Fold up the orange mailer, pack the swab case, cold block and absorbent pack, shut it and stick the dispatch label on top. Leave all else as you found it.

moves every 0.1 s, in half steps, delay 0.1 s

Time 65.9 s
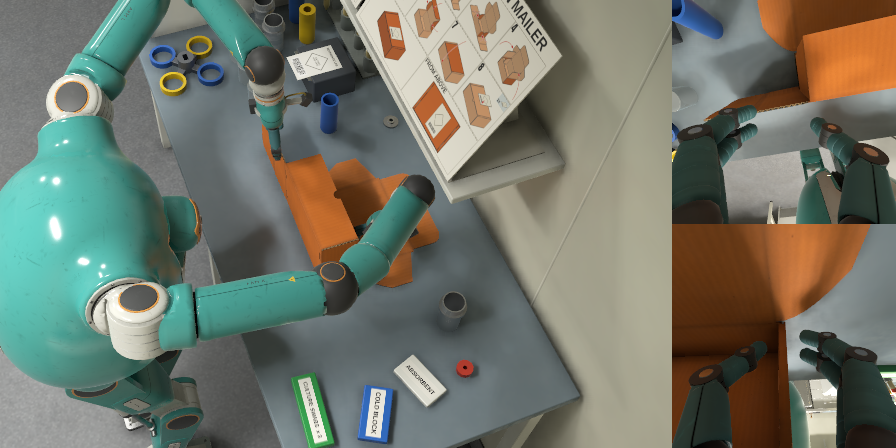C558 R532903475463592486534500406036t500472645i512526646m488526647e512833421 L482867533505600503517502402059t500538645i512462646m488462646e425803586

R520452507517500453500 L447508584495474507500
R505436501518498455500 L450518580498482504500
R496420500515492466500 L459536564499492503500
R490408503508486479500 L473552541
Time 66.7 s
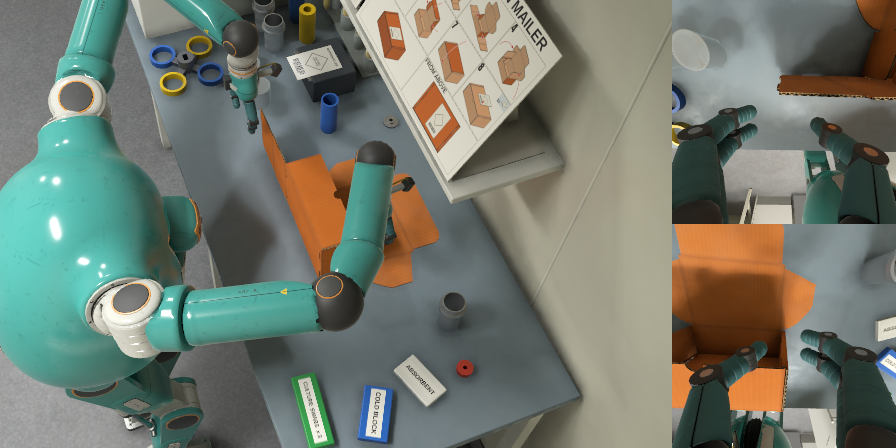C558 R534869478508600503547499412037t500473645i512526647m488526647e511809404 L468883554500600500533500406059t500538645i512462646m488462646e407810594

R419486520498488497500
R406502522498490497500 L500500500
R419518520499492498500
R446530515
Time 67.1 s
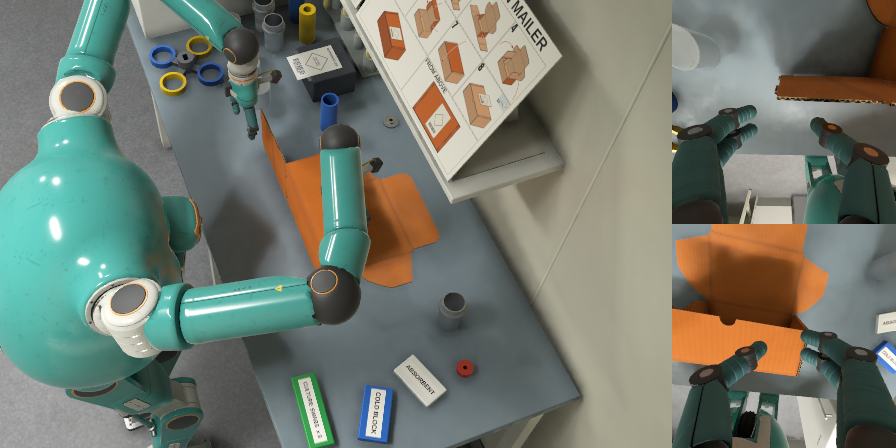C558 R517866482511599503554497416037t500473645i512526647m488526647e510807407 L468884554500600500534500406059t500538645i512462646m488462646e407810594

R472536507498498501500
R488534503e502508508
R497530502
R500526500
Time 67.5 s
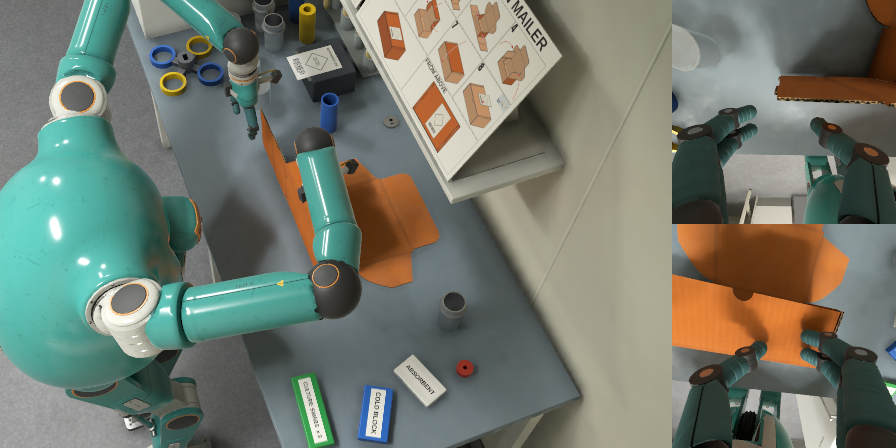C558 R511872484511599502556496417036t500473645i512526647m488526647e511808409 L468884554500600500534500406059t500538645i512462646m488462646e407810594

R501528497t500498501
R501528495t500496502 L503502501
hold
Rt500495503
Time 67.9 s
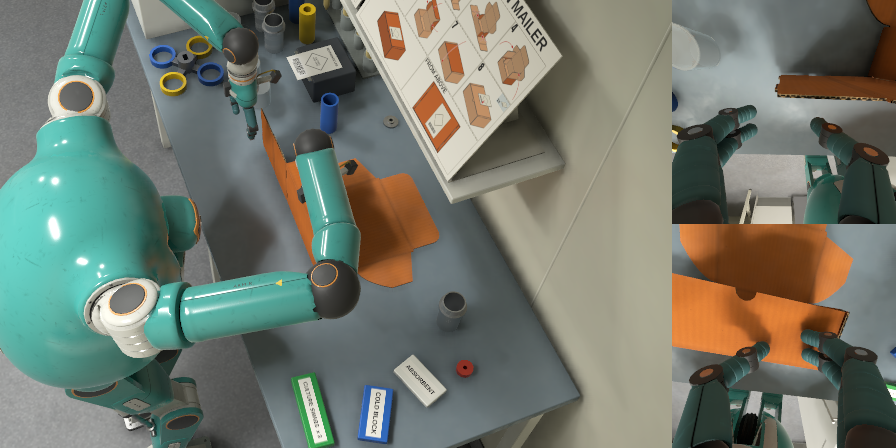C558 R511873484511599504556497417034t500475644i512526647m488527646e511808409 L468884554500600500534500406059t500538645i512462646m488462646e407810594

Rt500494503m500499501
hold
Rt500493504
Rt500493504m500499501 L504496502
Rt500492504
Rt500491503
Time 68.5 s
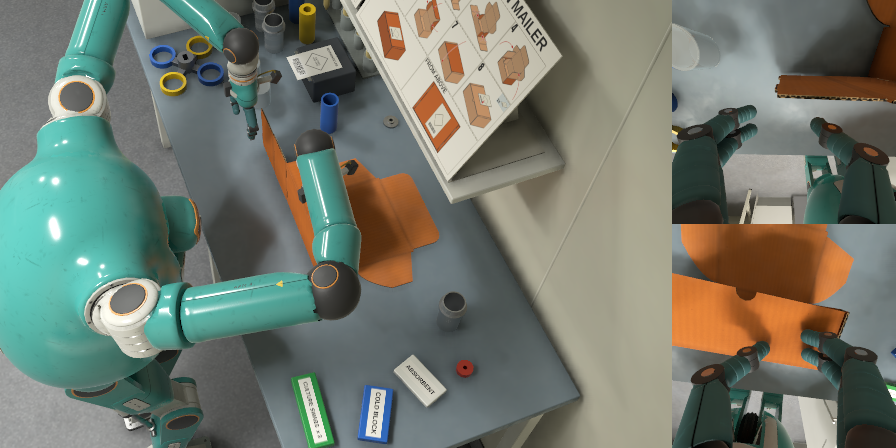C558 R511873484510599504556498417034t500476645i512526647m488527647e511809408 L468884554500600500534500406059t500538645i512462646m488462646e407810594

Rt500490503 L503498501
Rm500498500
Rt500489503 L509498504
L529494513
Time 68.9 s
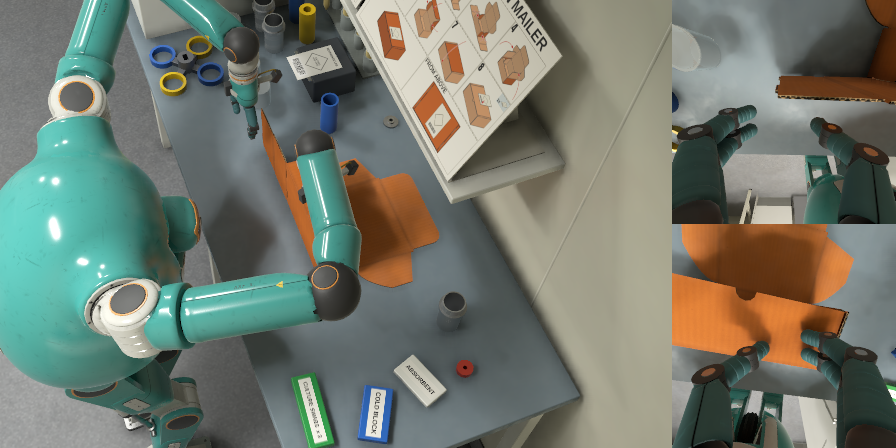C558 R511873484510599505556498417034t500475645i512526647m488526647e511809408 L469884554500600500534500406059t500538645i512462646m488462646e407810594

Rt500489503 L547492521
Rt500488503 L556492525502500496500e530496492
L558494524506500494500
Rt500488503 L557496522508500493500
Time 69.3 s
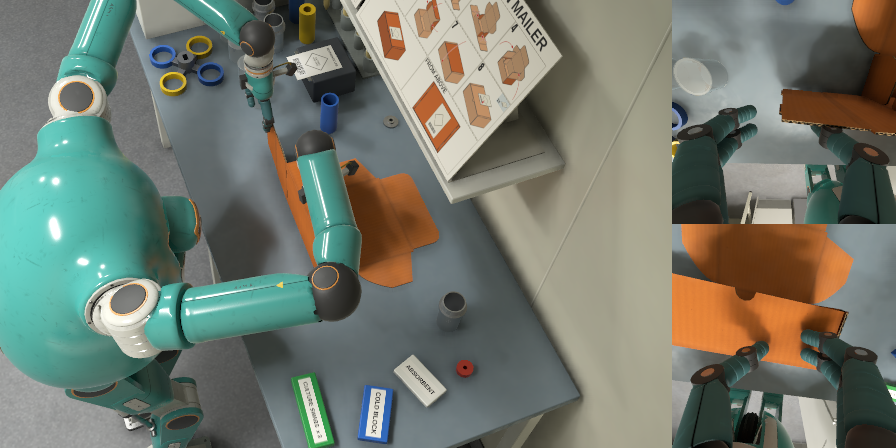C558 R511873484510599505556498417035t500474645i512526647m488526647e511809408 L478882559502600501533501406060t500538645i512462646m488462646e412810593

Rt500487503 L562496519508500490500
Rm500500501 L573496513514500487500
L583496503516500488500
Rt500487503 L586498489516500488500
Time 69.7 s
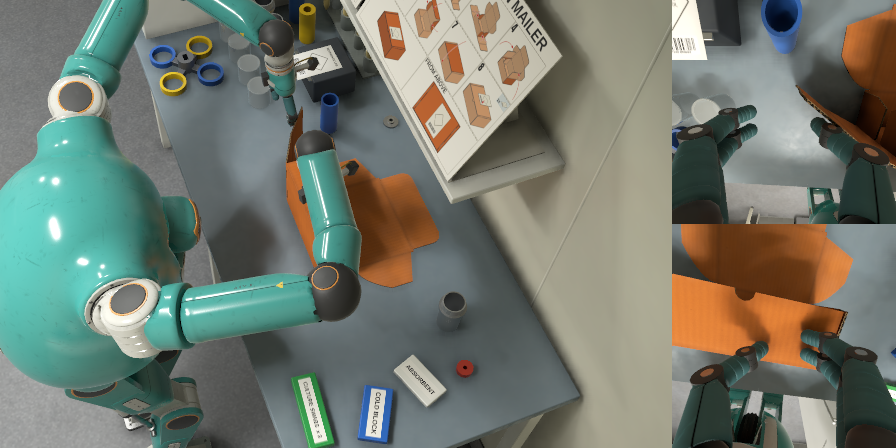C558 R511873484510599505555498417035t500474645i512526647m488526647e511809408 L492881562508599509533506406060t500539645i512462646m488462646e420811591

Rt500486503 L585502475512500486500e566500466
Rm500501500 L578508463507502484500t500501500
L570512457500502488500
Rm500502500 L556518453491500505500
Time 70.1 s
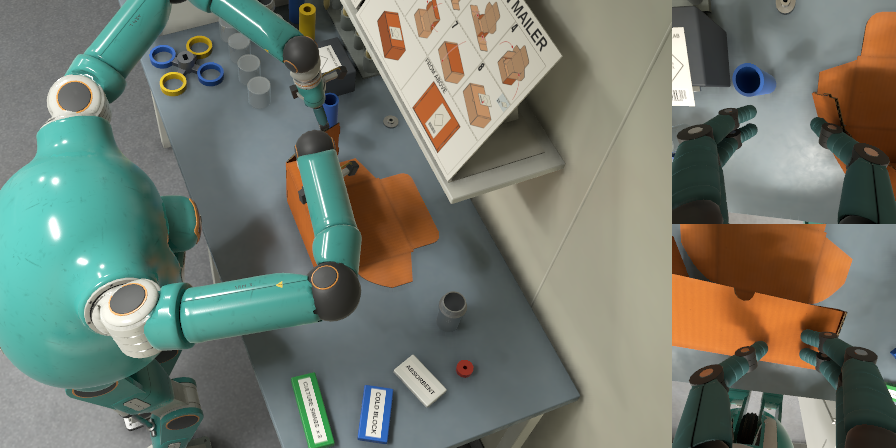C558 R511873484510599505555498417035t500474645i512526647m488525647e511808408 L511882555518597516533509406060t500539645i512462646m488462646e437813582

L543520451484498521500
L537522453478498534500
Rm500502501 L531524454477498539500
L521526453478498538500
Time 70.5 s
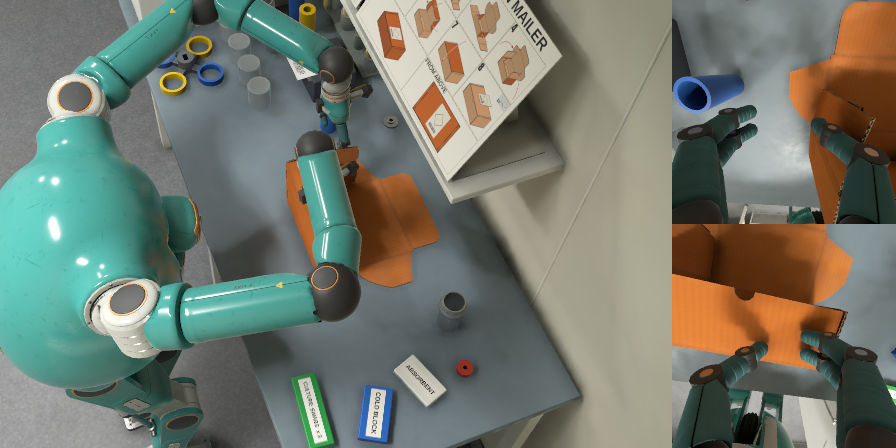C558 R511873484510599505555498417035t500474645i512526647m488526646e511809408 L518887545496600501534502406060t500539645i512462646m488462646e452819571

L512532453484500535500
Rt500487504m500503501 L505536453487500533500
L502534457490500527500
L502520476495500515500
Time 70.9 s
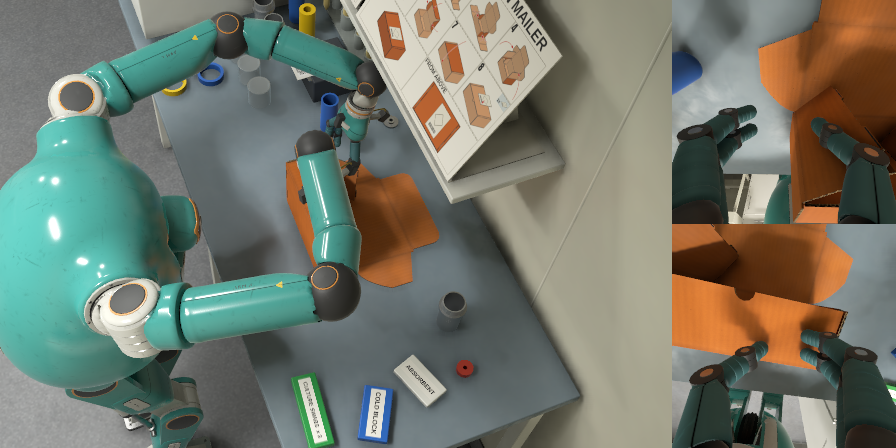C558 R511873484510599505555498417035t500474645i512526647m488526647e511808408 L519893535473596490534499406060t500539645i512462646m488462646e463828557

Rt500487503
L501500502
hold
Rm500503500 L498504497499500503500t500495500i500505500m500505500
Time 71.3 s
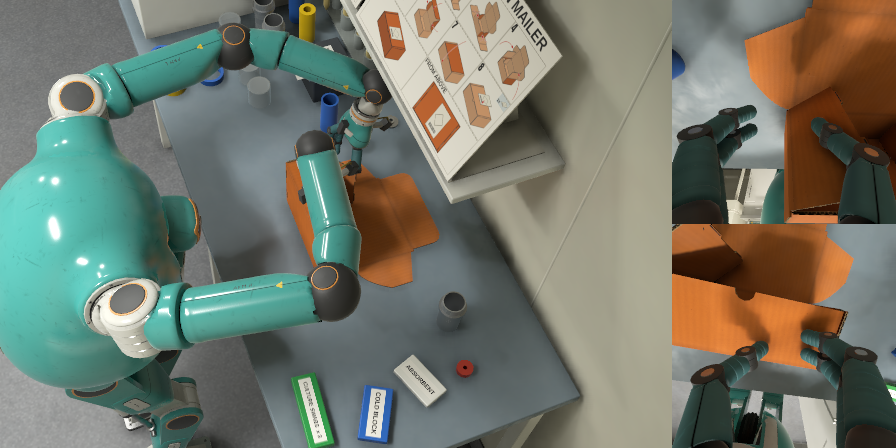C558 R511873484510599505555498417035t500474645i512526647m488526647e511808408 L519894534471595489534499406060t500539645i512462646m488462646e464829556

L491512484498500513500
L484520472494500522500t500495500m500505500
L481522467491500524500t500495500i500505500m500505500
L477522469491502524500t500496500i500505500m500505500
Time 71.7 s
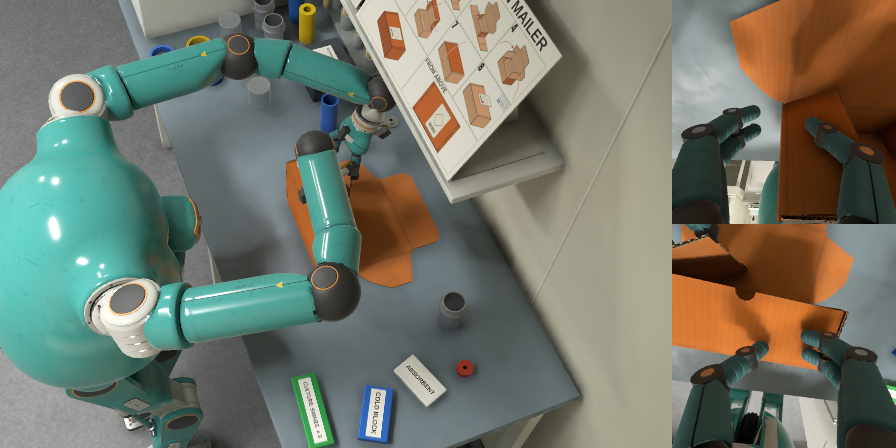C558 R511873484510599505555499417036t500474645i512526647m488527646e511808408 L517896530461591485535500406049t500532645i512467646m488467646e466831552

L471522475493502523500t500496500m500505500
Rm500501501 L467524480493500523500t500496500i500505500m500505500
L465526488493500523500t500496500i500505500m500505500
L466526494493502523500m500505500
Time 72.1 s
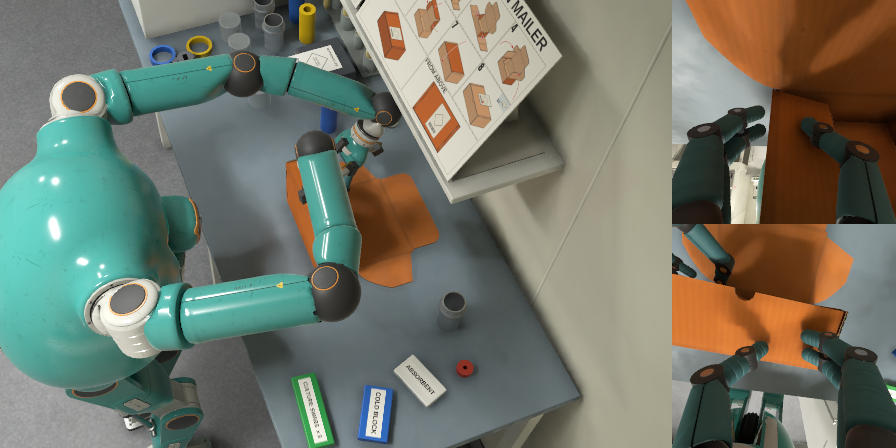C558 R511873484510599505555499417036t500474645i512526647m488527647e511809408 L509901524446581479535499406037t500527645i512473646m488473646e468839545

Rm500501501 L467526499493502523500t500496500i500504500m500505500
L468522500493500520500t500501500i500504500m500505500
Rm500501501 L470516504496500514500i500504500m500505500
L473508505499500510500i500504500m500505500
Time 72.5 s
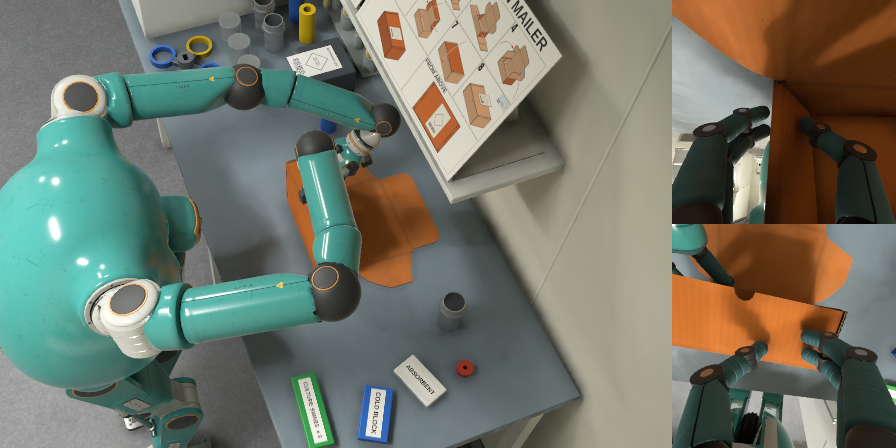C558 R511873484510599505555498417036t500473645i512526647m488527647e511808408 L502905523435572476535499406032t500527645i512478646m488479646e468845544

L475504505498500508500t500501500i500504500m500505500
L479504503498502508500t500501500i500504500m500505500
Li500504500m500505500
Rt500488502m500501500 L497502502t500501500i500504500m500505500
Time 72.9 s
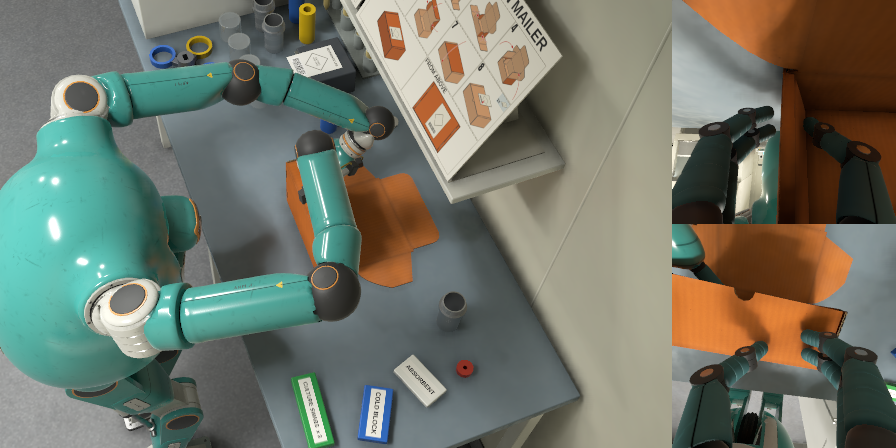C558 R511873484510599505555498417036t500473645i512526647m488527647e511808408 L498905523432568475534500406030t500530645i512482646m488485647e467846547

Li500504500m500505500
L499502503500500500500i500504500m500505500
Rm500500501 Lt500500501i500504500m500505500
Li500504500m500505500
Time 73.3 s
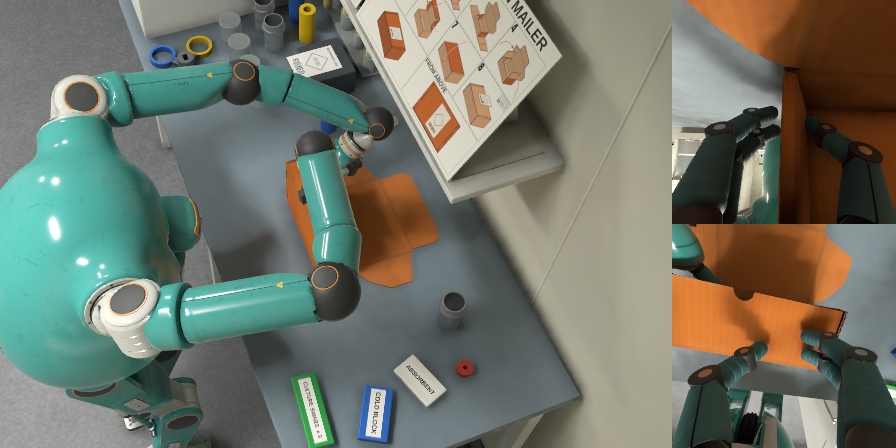C558 R511873484510599504555498417036t500473644i512526647m488527646e511808408 L498905523431568475534500406027t500532645i512486646m488490647e467846547

Rt500498501i500498499m500499500 L500502504i500504500m500500499
Rt500504500i500495499m500496499 L500502504i500504500m500500499
Rt500507499i500493499m500493499 L500502504t500499499i500504500
Rt500507499i500494499m500492499 L499502505i500505500
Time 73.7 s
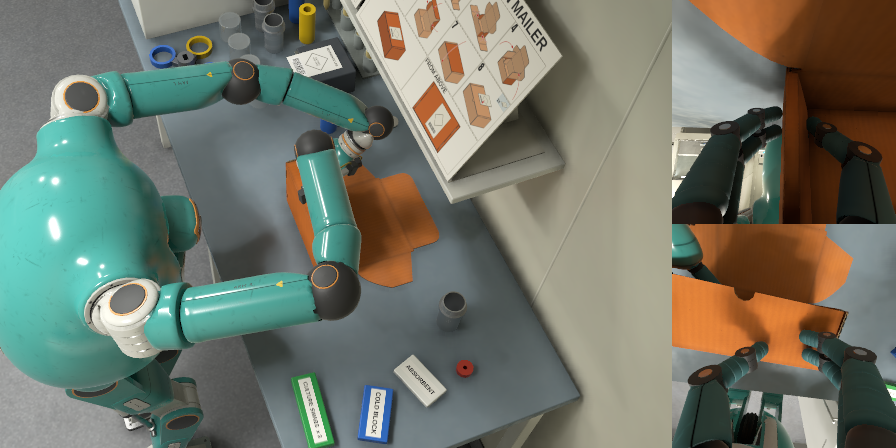C558 R511873484510599504555498417033t500475644i512522646m488528646e511808408 L498905524432568475534500406026t500533646i512491646m488491646e466846548

L499502505i500505500
Ri500499499 L499502505t500491498i500503498m500504498
Rt500501501i500502500m500496500 L500502507t500480495i500510494m500511495
Rt500498502i500504501m500498501 L500502507t500470490i500516490m500518491
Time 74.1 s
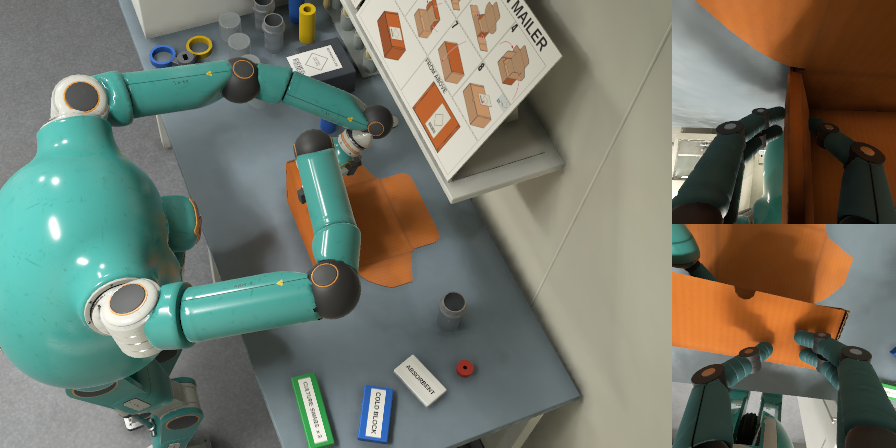C558 R511873484511599503556497417025t500479642i512519645m488524645e511808409 L497905524432568475534500406024t500534645i512494646m488493645e466845548

Rt500497502i500504501m500500501 L498500508t500470490i500517491m500516492
Rt500496502i500504501 L499500510
Rt500495502m500501501 L499500510
L499500510t500476491i500515492
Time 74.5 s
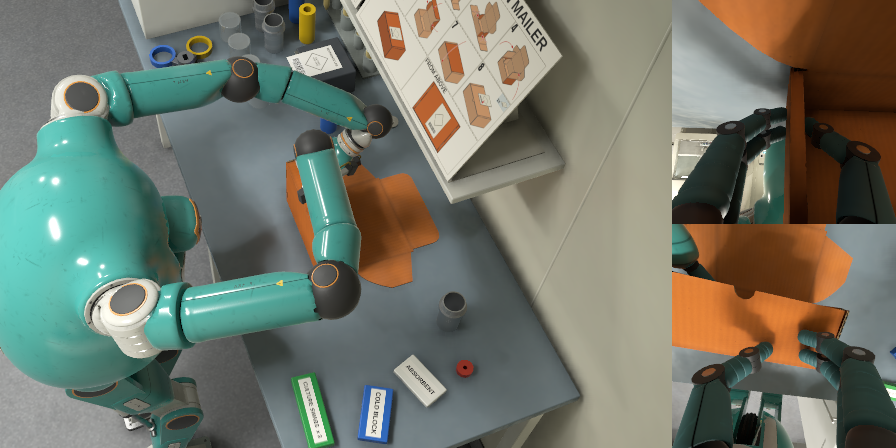C558 R511873484511599503556497417027t500479643i512523646m488524645e511808409 L497906525431568475534500406011t500526644i512498644m488498643e466846549

Rt500495503 Lt500480493i500517492m500516493
Lt500481493
Rt500494503i500501501m500502502
hold
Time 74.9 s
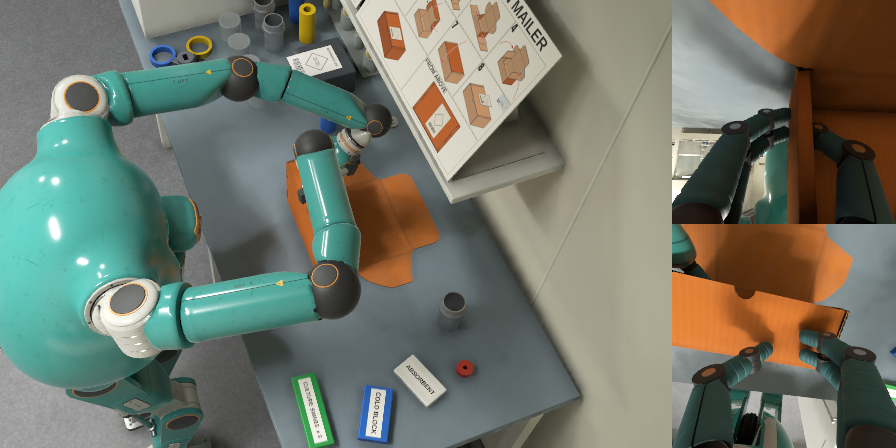C558 R511873484511599504556497417028t500479643i512524646m488524645e511808409 L497906526432568475534500406004t500522644i512501644m488501643e466845550

R501518495i500502501 Lt500479491
R503496489t500487503i500507500m500509502
R507472477t500477503i500517500m500520502
R513464451t500474501i500522499m500524500
R516470424500500500500i500518500 Lt500485495i500510495m500510495
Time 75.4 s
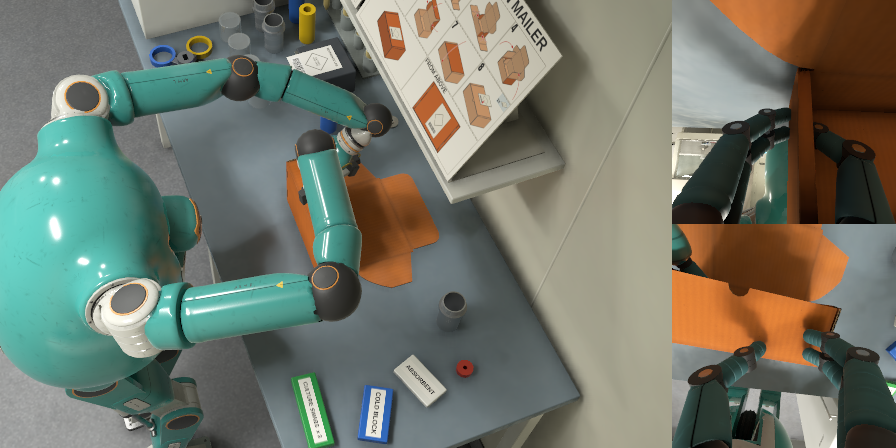C558 R512869481510599503556496417056t500463646i512536647m488536647e510806403 L497905526431568475534500406004t500522644i512501644m488501643e466845550

R518482404 Lt500487495i500509495m500508495
R520488396 L501502497501500497500
R519492394 L502498499505498488500
R517496395499496503500t500499500e463498397 L499494498508498479500t500485495i500511495m500511495
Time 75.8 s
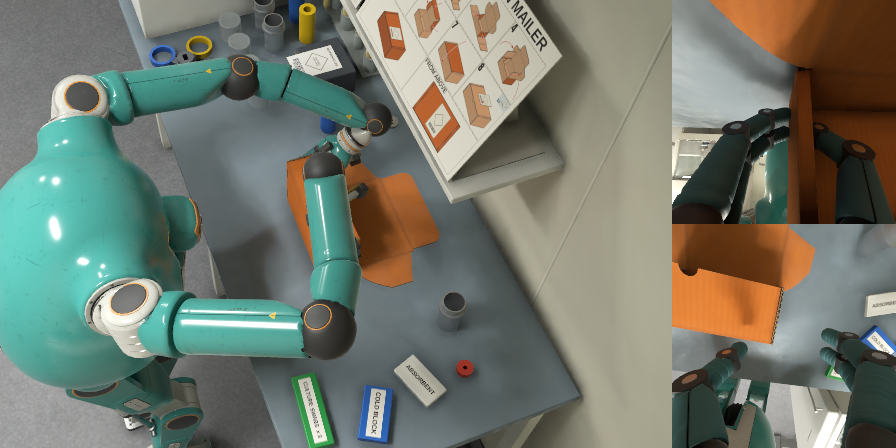C558 R516865460511599503555496417082t500450645i512549647m488549646e506806381 L497905526433570475534500406004t500522644i512501645m488501643e465844552

R510508402499486505500e460502408 L498492497509498472500
R500522412496472509500 L497492495510498469500t500484495i500512494e472456556
R491538422494454510500i500500499 L498490497512496465500t500481493i500514492m500513493
R485550427494442513500 L498492497514496464500t500478491i500516491m500515492
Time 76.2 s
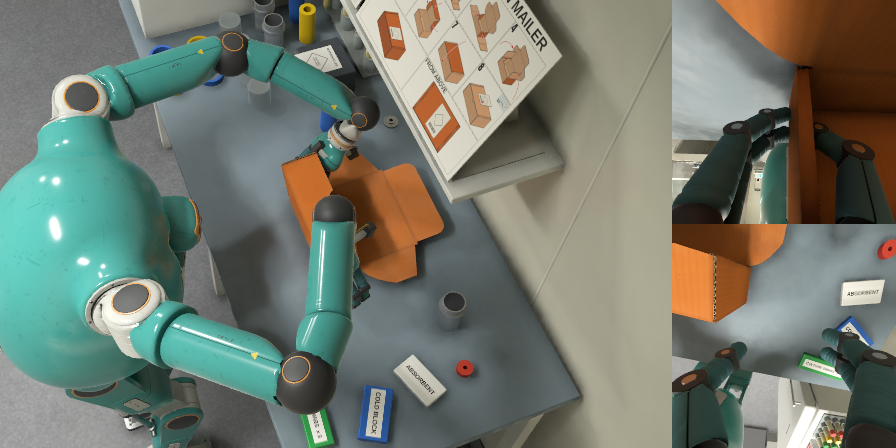C558 R517867439507600503568497426083t500449645i512550647m488549646e498808363 L497903525450584481535500406004t500522644i512501645m488501644e459835564

R481554428494438510500 L497494495513496462500t500477490i500517490m500516491
R479556429495438507500 L499496494514496461500t500476490m500517490
R478556427498438504500 L496498493516496460500t500482493i500513493m500513493
R478556427499438503500 L496500493516498460500t500483494
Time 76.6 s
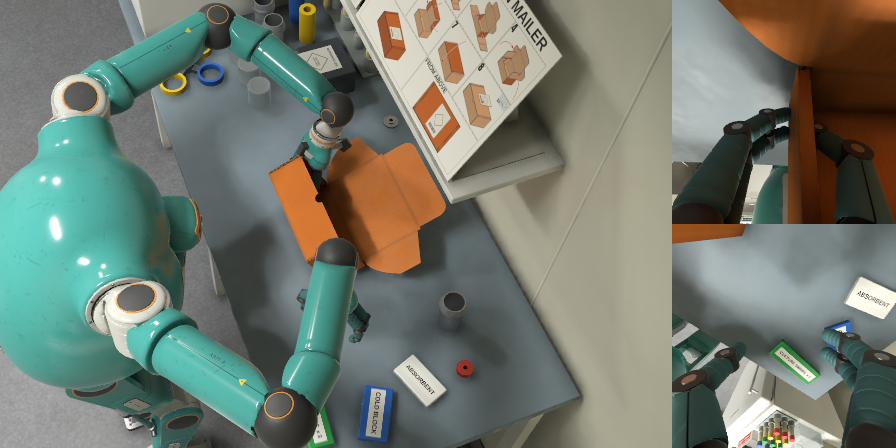C558 R513879424501600500593499464083t500449645i512549646m488549646e490812352 L498902524476597490538500407004t500522644i512501645m488501644e452827573

R477558425501438502500 L496500493515498459500t500484494i500512494m500512494
R475560422501440502500 L496502493515496459500
R476562419501444502500 L496502493516496460500
R477558425501450502500 L496506493518496459500
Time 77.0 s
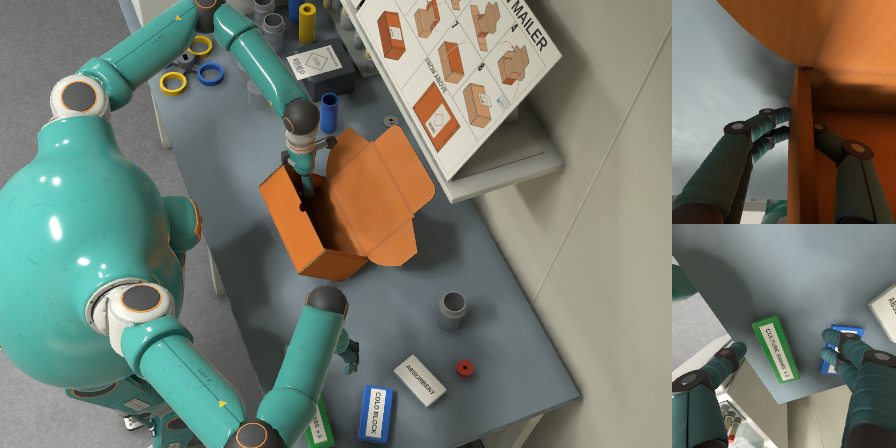C558 R508891407500600500600500508083t500449645i512549646m488549646e477813341 L498902523506600503540500408004t500522644i512501645m488501644e447823576

R484536454500470500500 L498506492518498459500
L500506493517498462500
R500500500500498500500 L501508495515496463500
R501500502 L500510493515496463500
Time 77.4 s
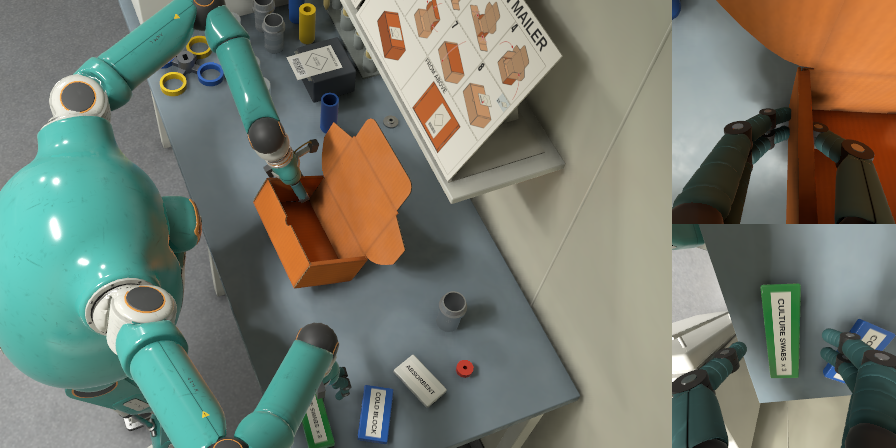C558 R506898398500600500597500526083t500449645i512549646m488549646e472812338 L498903522534592516542500409004t500522644i512501645m488501644e448824576

L499510494515498466500
L501510495514498469500e523524480
L502510496513498471500
L501508495512498477500
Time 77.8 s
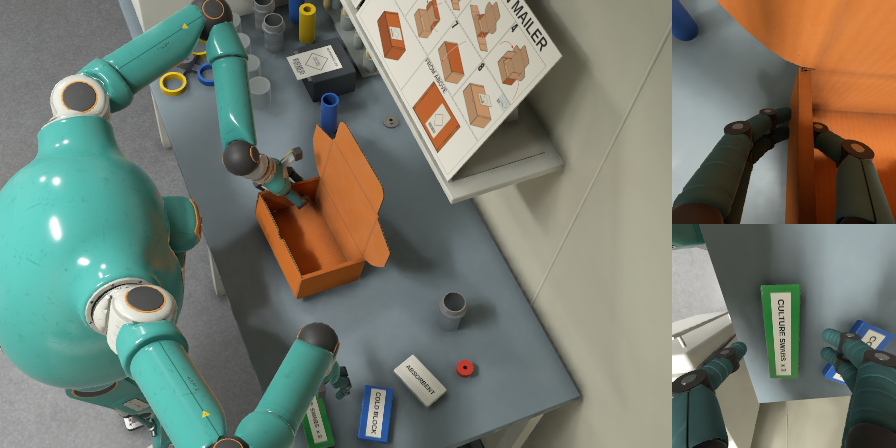C558 R506898399500600500596500526083t500449645i512549646m488549646e472812338 L499905521555579526543500410004t500522644i512501645m488501644e453829572

L501504497506498487500
hold
hold
L500502500500500500500t500481493i500513493m500515491
